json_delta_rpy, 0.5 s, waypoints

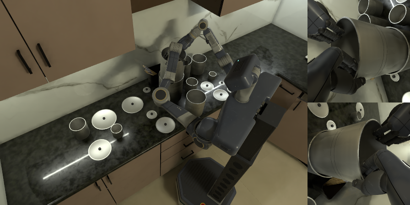R 589 -307 419, 50 -15 -85, 5 99 -15, 0, tips 14 41 125, 19 54 125, 4 54 125, -12 56 121, -27 51 109. L 583 -136 419, 49 20 -85, -13 98 15, 0, tips 16 -41 124, 22 -53 125, 4 -53 124, -12 -55 121, -28 -50 109. Base. Camera -72 763 1321, 42 -48 -77, -77 -64 -2

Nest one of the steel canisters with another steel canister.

{"right": {"position": {"x": 6.8, "y": -11.2, "z": -150.5}, "rotation": {"roll": 0.0, "pitch": 2.0, "yaw": -0.4}, "thumb": {"thumb_x": 3.9, "thumb_y": 35.4, "thumb_z": -19.5}, "index": {"index_x": -0.1, "index_y": -19.7, "index_z": -9.6}, "middle": {"middle_x": 1.3, "middle_y": -12.4, "middle_z": -6.8}, "ring": {"ring_x": 0.5, "ring_y": -5.9, "ring_z": -2.8}, "little": {"little_x": 0.1, "little_y": 0.0, "little_z": 0.0}}, "left": {"position": {"x": 5.4, "y": 12.9, "z": -150.9}, "rotation": {"roll": -0.1, "pitch": 2.1, "yaw": 0.2}, "thumb": {"thumb_x": 4.3, "thumb_y": -35.7, "thumb_z": -19.9}, "index": {"index_x": -2.0, "index_y": 24.2, "index_z": -12.7}, "middle": {"middle_x": 1.3, "middle_y": 8.7, "middle_z": -4.5}, "ring": {"ring_x": 0.5, "ring_y": 4.3, "ring_z": -1.6}, "little": {"little_x": 0.1, "little_y": 0.0, "little_z": 0.0}}}
